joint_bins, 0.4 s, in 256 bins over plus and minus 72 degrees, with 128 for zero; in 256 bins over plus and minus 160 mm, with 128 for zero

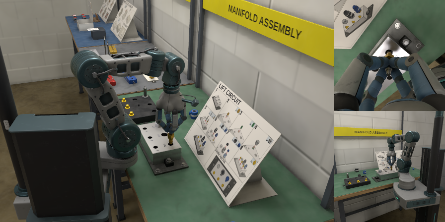R joints 101 -36 -27 131 1 76 -168, 109 -346 1043, 0 0 -100, -20 98 0, 6, tips 0 -13 157, 12 0 157, 0 12 157, -14 0 157. Torso joints 577. Base. Camera -922 -248 1701, 87 -7 -49, -7 -100 1

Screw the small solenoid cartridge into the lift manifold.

131 122 131 133 128 120 131 0 128 128 128 128 128 128 128 128 128 128 128 128 128 128 128 128
